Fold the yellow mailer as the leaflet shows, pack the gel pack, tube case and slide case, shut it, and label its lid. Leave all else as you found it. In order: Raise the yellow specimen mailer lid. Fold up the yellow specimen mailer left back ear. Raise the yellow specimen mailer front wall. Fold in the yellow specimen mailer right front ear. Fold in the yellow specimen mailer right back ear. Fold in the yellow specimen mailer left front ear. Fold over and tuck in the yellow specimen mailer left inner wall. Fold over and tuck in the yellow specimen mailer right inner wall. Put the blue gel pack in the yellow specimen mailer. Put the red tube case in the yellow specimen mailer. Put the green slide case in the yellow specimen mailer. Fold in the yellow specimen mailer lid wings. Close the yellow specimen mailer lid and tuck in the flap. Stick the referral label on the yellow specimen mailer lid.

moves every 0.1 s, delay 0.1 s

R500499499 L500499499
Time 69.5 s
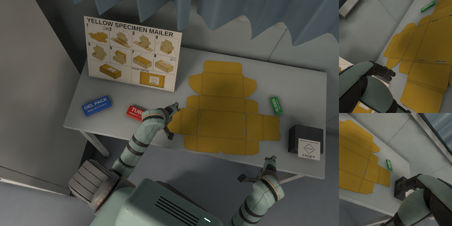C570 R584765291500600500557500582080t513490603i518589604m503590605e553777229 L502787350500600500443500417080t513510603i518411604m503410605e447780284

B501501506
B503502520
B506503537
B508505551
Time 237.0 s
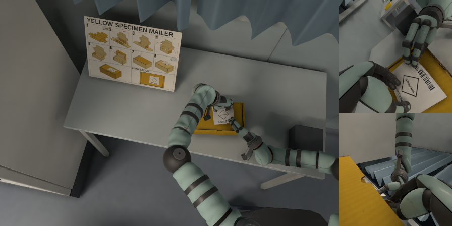C570 R567793348452529583452412504000t513538603i517545604m504545604e660764290 L556793361500600500402500479033t513483604i518438605m504437605e506731294

hold
L502502498
L503506498
L502507498
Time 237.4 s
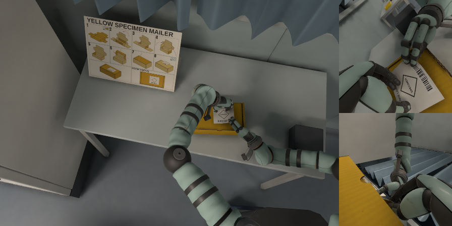C570 R567793348452529583452412504000t513538603i517545604m504545604e660764290 L557794361500600500402500479033t513483604i518438605m504437605e507732294

Rt503514494i500489495m500494497 L501506498
Rt501505498i500496498m500498499 L501504498500501500500
Rt500499500i500501500m500501500 Lt500500501
R501498499t500499500i499502500m500501500
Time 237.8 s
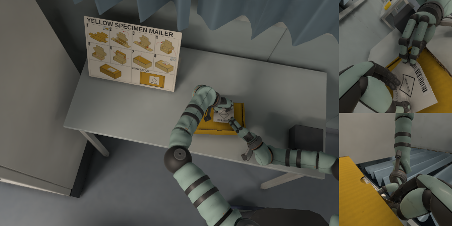C570 R566793348452529583452412504000t513537603i518546604m503546604e660764290 L557795361500600500402500480033t513483604i517438605m504438605e507732294

Rt500498500i499502500m500502500
Rt499499500i500502500m500503500 Lm500501500
Rt499498499i500504500m500504500
Rt498498499
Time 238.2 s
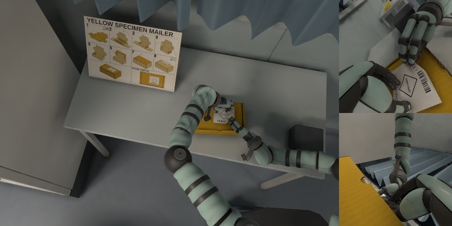C570 R566793348452529583453412504003t514533604i517549605m503548604e660764290 L557795361500600500402500480033t513483605i517438605m504438605e507732294

Ri500503500 Lm500500501
Rt498501498i499500500
Ri500498500
Rt497503498
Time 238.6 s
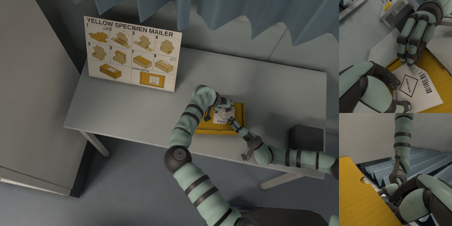C570 R566793348452529583452412504008t514530603i517551605m503550604e660764290 L557795361501600500402501480033t513483605i518438605m504438605e507733294

Lt499501500
hold
Rt497502499
Lt498501500
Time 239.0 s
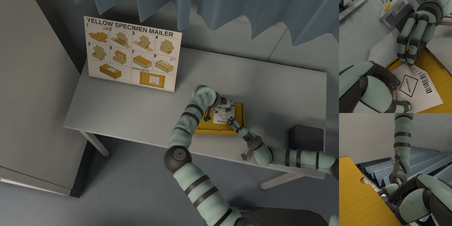C570 R566793348452529583452412504006t513531603i517550605m503550604e660764290 L557795361501600500402501480033t513484605i518438605m504438605e507733294

R503498497t497502500 Lm499500501
R503498495 Lt498500499
R503497493
R504497493t498504499 L500503499
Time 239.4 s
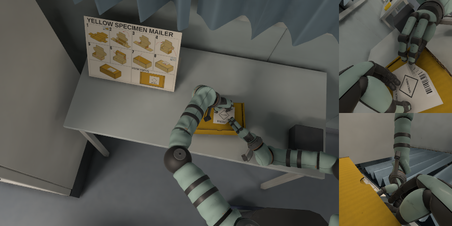C570 R567793347452529583452412504008t512530604i517550605m503550604e661764290 L557795361501600500402501480033t512484604i518438605m503438605e507733294

R504497493t500501499 Lm500499501
R503498494t502496501i500501501m500501501 Lt501500500
R503499495t502494502i500502501m500502501
R503499495
